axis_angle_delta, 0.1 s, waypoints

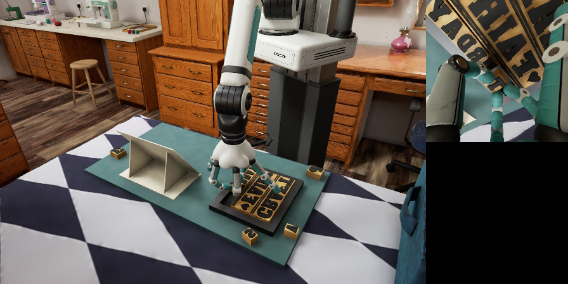R 499 359 54, -2 1 -100, 90 44 -2, 22, tips 0 -19 133, 105 -34 136, 11 15 133, -11 15 133, -100 -32 139. Base. Camera 847 866 567, -42 -74 -52, -86 51 -4

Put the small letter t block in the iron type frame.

position: -0.2 -0.1 -0.4; gripper: 0.7; thumb: 0.0 0.3 -0.2; index: 0.0 0.0 0.0; middle: 0.0 -0.3 -0.1; ring: 0.0 -0.4 -0.2; little: 0.0 0.0 0.0
base: 0.0 0.0 0.0
